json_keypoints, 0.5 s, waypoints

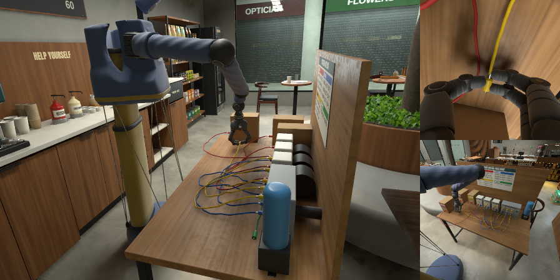R 649 -159 35, 1 7 -100, -100 3 -1, 6, tips 0 -18 158, 15 11 159, -15 10 160. Base. Camera 543 -1743 637, -5 94 -34, 100 4 -5
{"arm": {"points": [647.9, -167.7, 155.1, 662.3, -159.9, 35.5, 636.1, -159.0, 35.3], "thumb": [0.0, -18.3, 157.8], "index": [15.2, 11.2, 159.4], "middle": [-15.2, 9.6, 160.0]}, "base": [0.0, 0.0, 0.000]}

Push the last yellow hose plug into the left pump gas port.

{"arm": {"points": [645.9, -166.1, 184.7, 657.1, -158.7, 65.0, 637.1, -157.9, 64.8], "thumb": [0.0, -8.6, 152.4], "index": [15.2, 3.0, 155.2], "middle": [-15.2, 0.9, 154.9]}}
